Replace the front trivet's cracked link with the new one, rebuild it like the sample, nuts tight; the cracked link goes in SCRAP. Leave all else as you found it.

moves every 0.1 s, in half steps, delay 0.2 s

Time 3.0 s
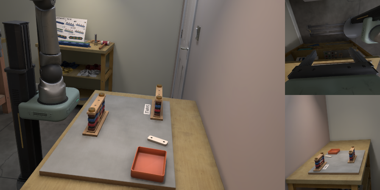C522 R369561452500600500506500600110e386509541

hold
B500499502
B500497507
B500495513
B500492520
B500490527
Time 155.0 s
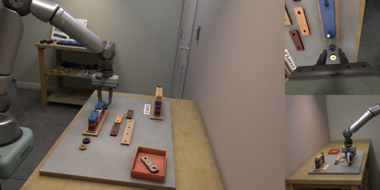C522 R464615500500600500400500507037e389512476

R500530500
R499524497
R501514498
hold
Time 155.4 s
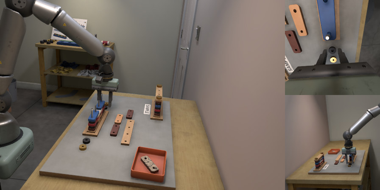C522 R464620500500600500400500507037e391513478

hold
R500500500500500500486
hold
hold
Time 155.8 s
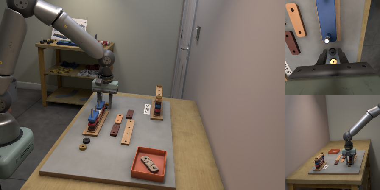C522 R464622500500600500400500507037e392513478

hold
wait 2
R500482500
R500460500
R500434500
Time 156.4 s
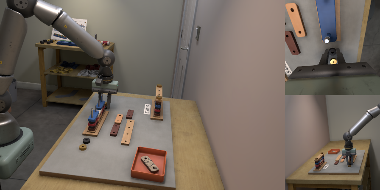C522 R464620500500600500400500507025e391513478

R500416500
R500410491
R497416477
R495440452
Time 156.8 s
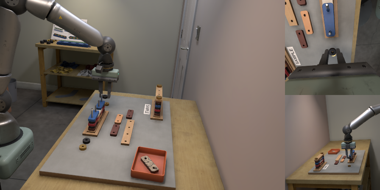C522 R464603499500600500400500507025e385511472

R494466431
R496490437
R496506456
R499510478
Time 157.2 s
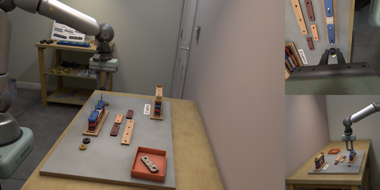C522 R463594486500600500400500507025e379509466

hold
hold
hold
R500502500
R500504500
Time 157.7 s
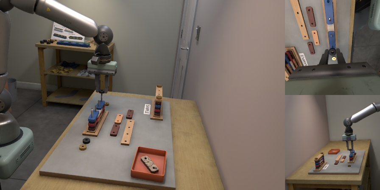C522 R463595484500600500400500507025e379509466

R500508500
R500512500
hold
hold
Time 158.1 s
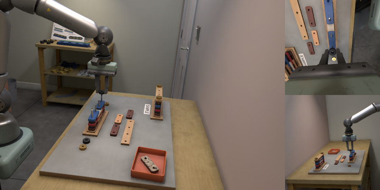C522 R463597484500600500400500507025e380509466

hold
R500520500
R500540500
R500542500
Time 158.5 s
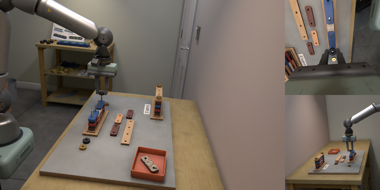C522 R463599484500600500400500507025e380509466

R500532500
R500518500
hold
hold
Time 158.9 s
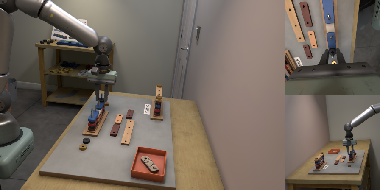C522 R463606484500600500400500507025e383510468

R500502500500500500512
hold
hold
hold
R499488502
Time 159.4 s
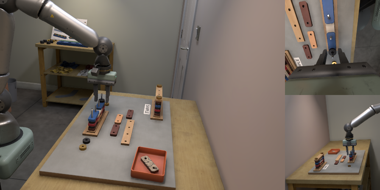C522 R463606484500600500400500507037e383510468

R499470502
R500448500
R503426499
R523440488
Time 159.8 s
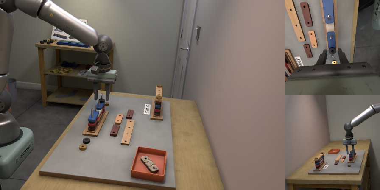C522 R463601484500600500400500507037e380509466

R556484473
R575526466
R570550466
R556566473
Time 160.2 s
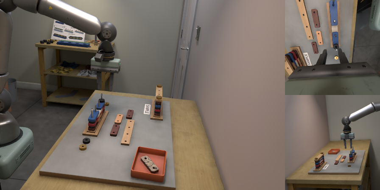C522 R471593480500600500400500507037e387511470

R540580481
R523576488
R511558494
R503536497
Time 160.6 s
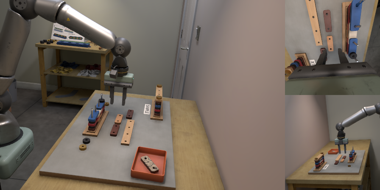C522 R482609475499600500400499507037e400516475

hold
R500502500
hold
hold
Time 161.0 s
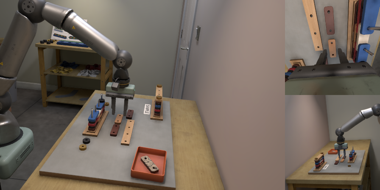C522 R483615474500600500400500507037e402517476

R499514502
R499526502
R500530500
R499526497
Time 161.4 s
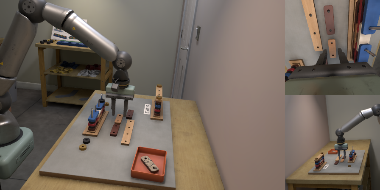C522 R483618474500600500400500507037e403517476

R500514500
hold
R500500500
R500500500500500500486
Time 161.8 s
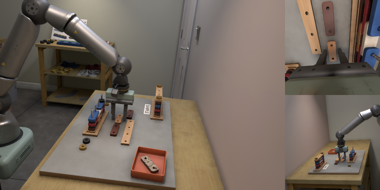C522 R483622474500600500400500507037e405518477

hold
R500500500
hold
hold
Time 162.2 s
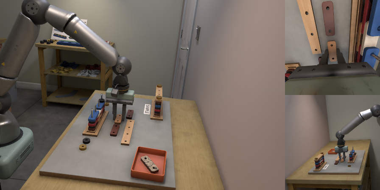C522 R483622474500600500400500507025e405518477

hold
R500480500
R500458500
R496432498
R489416495
R468416488
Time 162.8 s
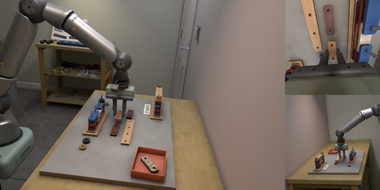C522 R483613474500600500400500507025e401516475

R446432478
R428454470
R423474467
R435494473
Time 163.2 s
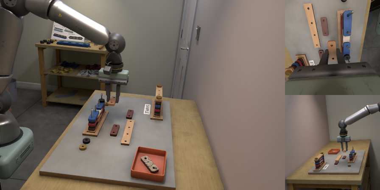C522 R472598470500600500400500507025e386510467

R455508482
R479508493
hold
R500502500
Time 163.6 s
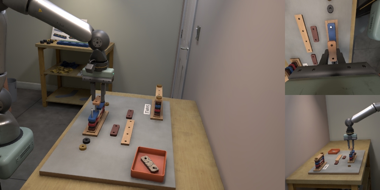C522 R462598465500600500400500507025e377508461

hold
hold
hold
R500502500
R500508500
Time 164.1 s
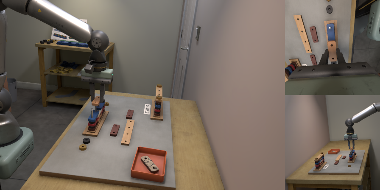C522 R462598465500600500400500507025e377508462

R500512500
hold
hold
hold
